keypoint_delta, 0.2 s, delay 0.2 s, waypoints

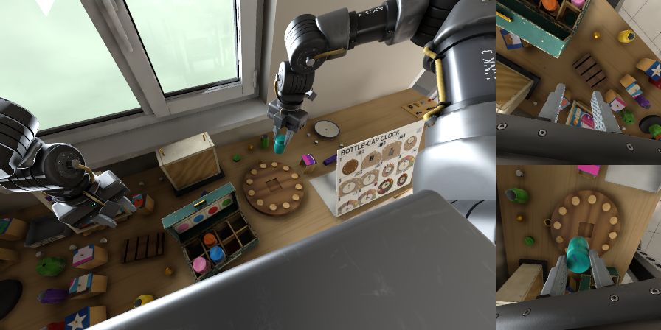R 114 439 427, -1 100 -2, 73 -1 -69, 33. L -319 439 161, 0 100 0, -65 0 -76, 42. Base. Head -20 54. Camera 727, 0 81 58, 100 0 0

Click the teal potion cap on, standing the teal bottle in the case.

R500500500525500477477500523 L500500500 B500500511 E501500
